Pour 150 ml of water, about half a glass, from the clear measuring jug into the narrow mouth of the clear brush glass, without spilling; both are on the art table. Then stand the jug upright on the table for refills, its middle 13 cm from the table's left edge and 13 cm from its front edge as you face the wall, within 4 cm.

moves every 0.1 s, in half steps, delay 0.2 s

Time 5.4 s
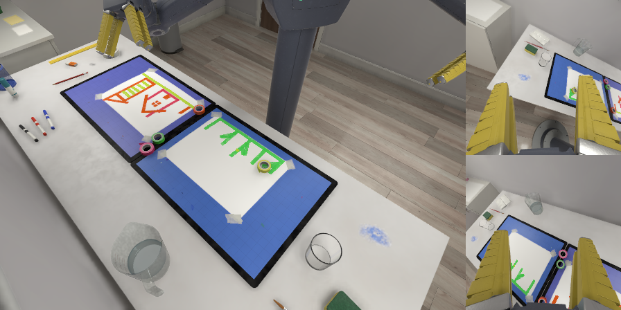C552 R426588406498563423409531527110e421613511 L628594361443557441418459539110e714596455

hold
Re498494507
Re496484517
Re494476524
R500500500500500500460e494474526
R501500496496500499460e500490516
R503502489491500498460e509512502
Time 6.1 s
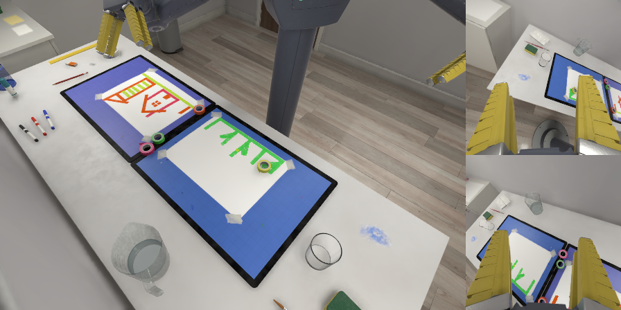C552 R426588406498564423409531527108e421610514 L628594361443557441418459539110e714596455

R505504476483502498460e523544486
R506504464473504498467
R510506446462506497500
R513508433452508495500
R515508420443508495500
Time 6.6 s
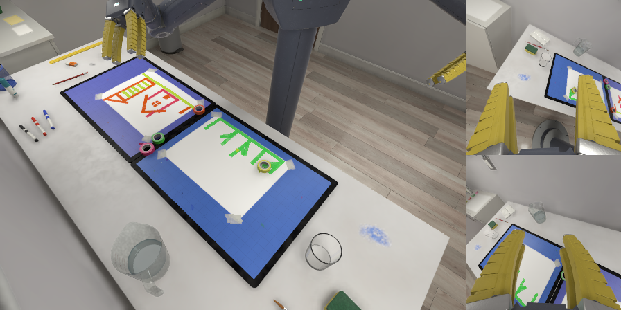C552 R427589400498551414410536524062e425617513 L628594361443557441418459539110e715596455

R517508411435510495500
R518510407433510494500
R522512404432512492500
R521514402434514489500
R521516400435518485500
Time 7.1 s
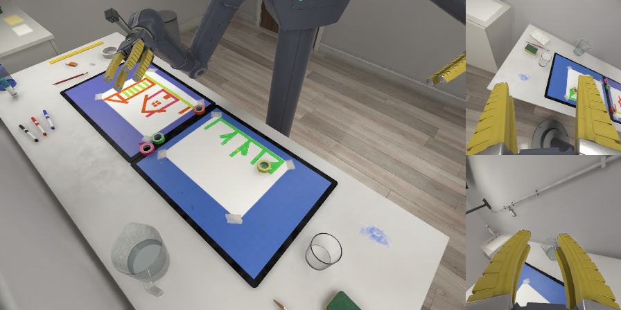C552 R432591378492500400414550507048e458651493 L628594361443557441418459539110e714596455

R519520409442520481500
R517522420454522478500
R515522426463522476500
R512524431473522472500
R512526437478522468500
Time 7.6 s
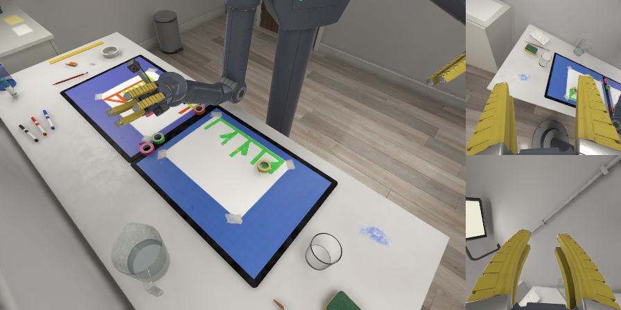C552 R437595355472455415422562492048e498664465 L628594361443557441418459539110e714596455

R514526439481524465500e515492459
R510532440488526460500e548486437
R512536439494526452500e595474409
R516538440501526446500e624458394
R513542445508526440500e625442389
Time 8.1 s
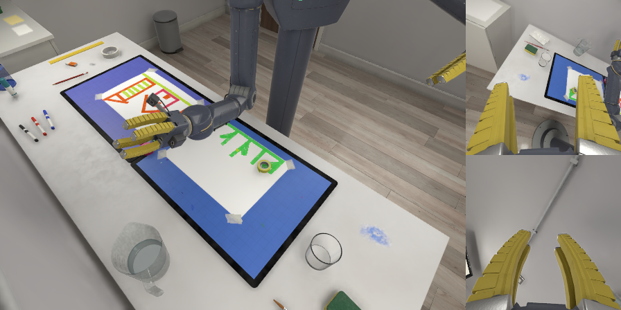C552 R441602338441456432444583494048e509662451 L628594361443557441418459539110e714596455

R514542449512526437500e617428389
R515542453515524435500
R514540455517522434500
R516540457517522434500
R516540457517522436500
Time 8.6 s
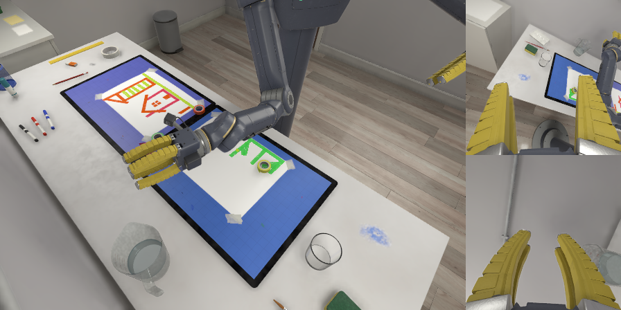C552 R444613324415501447495599509048e539647423 L628594361443557441418459539110e714596455

R516538457517522436500
R516538457517524434500
R518538456517524434500
R518538456517522434500
R519538458517522436500
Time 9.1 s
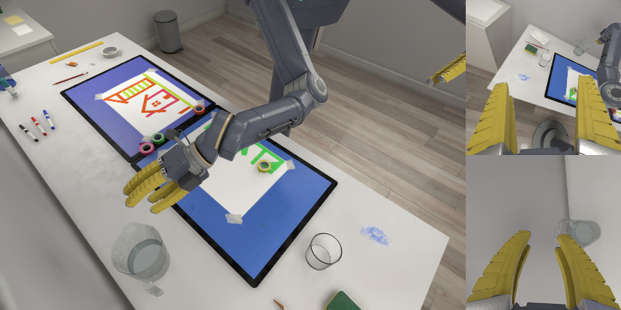C552 R449623312423556468553583518048e552616395 L628594361443557440418459539110e714596455

R517538459516520438500
R515546461513518443500
R507552469509514454500
R500560482505508472500
R494554491503504487500
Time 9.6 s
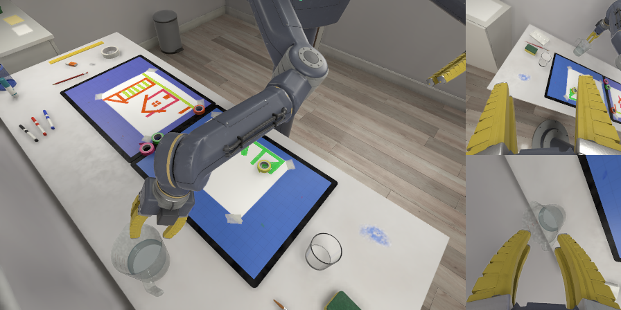C552 R453634302459591490590542514048e537584374 L628594361443557440418459539110e714596455

R493540498
R494522499
hold
hold
hold
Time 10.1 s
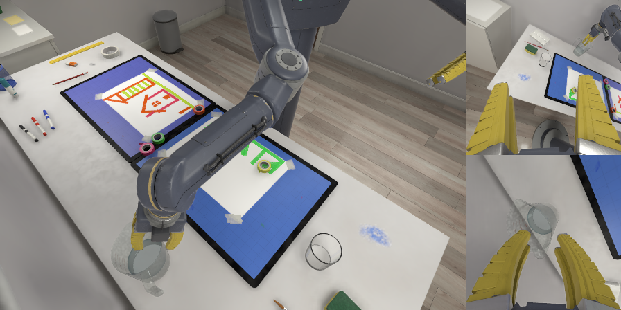C552 R452644300467594493593534512048e526584371 L628594361443557441418459539110e714596455

R500508500
R500518500
R500536500
R500548498500498500500
R500562498
R500568498
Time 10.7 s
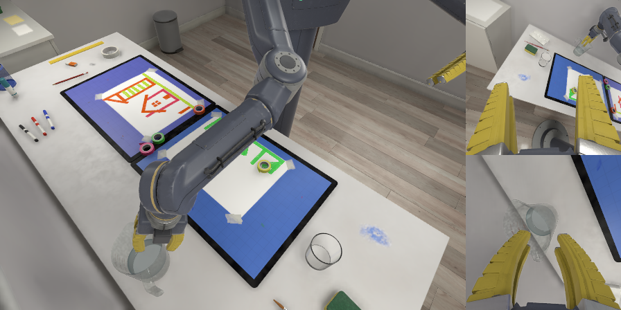C552 R452648300467594493593534512048e525586372 L628594361443557441418459539110e714596455

R500568498
R500564498498498499500
R500556500
R500546500500498500500
R502532500
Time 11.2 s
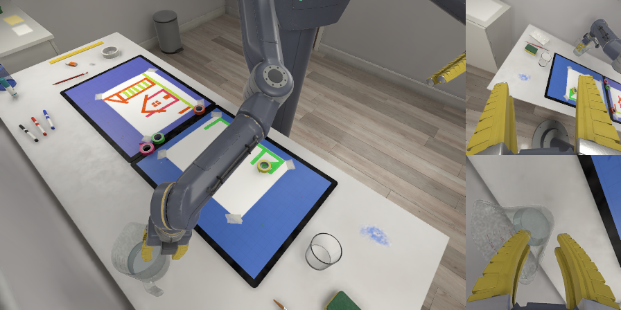C552 R452663299467594493593534513048e519595374 L628594361443557441418459539110e714596455

R500522500
hold
hold
hold
R500500500500500500460
